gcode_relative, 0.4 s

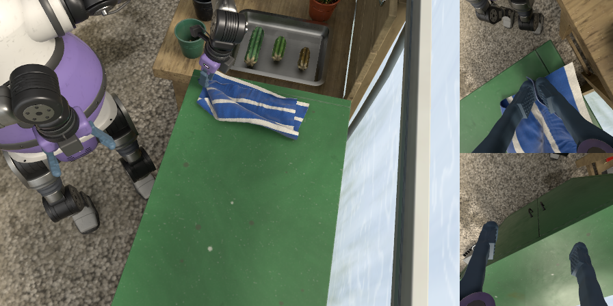R 440 67 1190, 0 0 -100, 0 100 0, 100. L 294 425 1023, -15 -24 -96, -46 88 -15, 2. Camera 876 136 1886, -37 24 -90, 52 85 1

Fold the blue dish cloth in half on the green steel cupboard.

T2 G91 G1 X0.0 Y0.0 Z1.0 A0.0 B0.0 C0.0 S13.9
